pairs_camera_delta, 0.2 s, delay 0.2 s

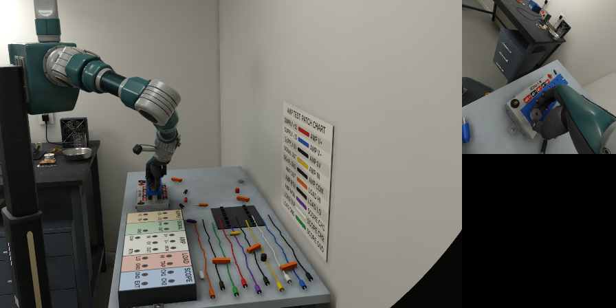R -276 120 1659, 0 97 24, -50 -21 84, 16, tips 15 31 124, 25 63 125, 7 62 125, -10 41 57, -21 40 52. Base. Camera 627, -1 -97 -26

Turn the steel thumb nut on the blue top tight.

position x=-2 y=+0 z=-1 rotation rx=+0.1 ry=+28.2 rz=+7.6 grip=-15 thumb thumb_x=+3 thumb_y=+19 thumb_z=-7 index index_x=-2 index_y=-11 index_z=-4 middle middle_x=-1 middle_y=-8 middle_z=-3 ring ring_x=-1 ring_y=+2 ring_z=-1 little little_x=+0 little_y=+2 little_z=-2
